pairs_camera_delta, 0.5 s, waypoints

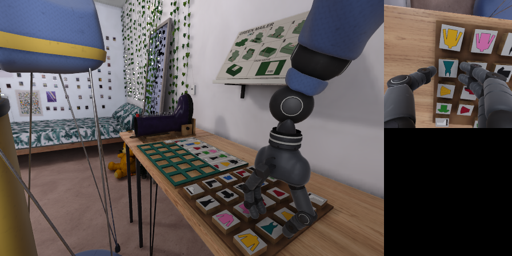R 188 209 411, -3 97 24, -57 -21 79, 51, tips 0 -38 176, 15 36 178, -15 36 178. Camera 1083, 4 -97 -23

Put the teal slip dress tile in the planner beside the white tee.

position x=+0 y=+18 z=+6 grip=-1 thumb thumb_x=+0 thumb_y=+0 thumb_z=+0 index index_x=+0 index_y=+0 index_z=+0 middle middle_x=+0 middle_y=+0 middle_z=+0
